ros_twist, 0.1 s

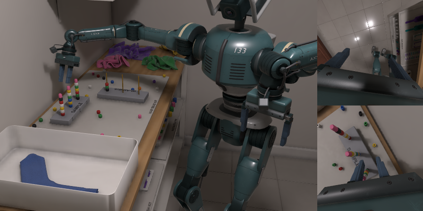R 381 -693 151, 38 8 -92, 19 -98 -1, 33. L 428 311 278, 0 0 -100, 0 -100 0, 110. Base. Camera 1280 626 805, -69 -57 -46, -64 77 1

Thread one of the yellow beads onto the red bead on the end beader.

right_twist: {linear: {x: 0.151, y: -0.023, z: -0.179}, angular: {x: 0.02, y: -0.03, z: -0.22}}
right_gripper: {position: 0.033}
left_twist: {linear: {x: 0.000, y: 0.000, z: 0.000}, angular: {x: 0.00, y: 0.00, z: 0.00}}
left_gripper: {position: 0.110}
cmd_vel: {linear: {x: 0.000, y: 0.000}, angular: {z: 0.00}}
